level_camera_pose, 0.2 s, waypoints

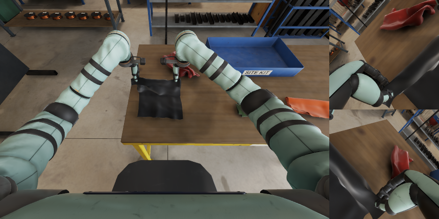R 53 439 432, -2 96 -28, -3 28 96, 0, tips 13 32 104, 17 44 105, 4 45 105. L -134 439 433, 2 96 -27, -2 -27 -96, 1, tips 13 -32 103, 17 -45 104, 4 -46 105. Base. Head 0 55. Camera 556, 0 86 51, 100 0 0
R513610358498596472497528596000t500500500i500500500m500500500 L467610358502596473498473404001t500500500i500500500m500500500 B500500500 E500500

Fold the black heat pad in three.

R513610355498596472497528596000t502514495i500492497m500496498 L467610355503596473498473404000t501489496i500507497m500503499 B511500500
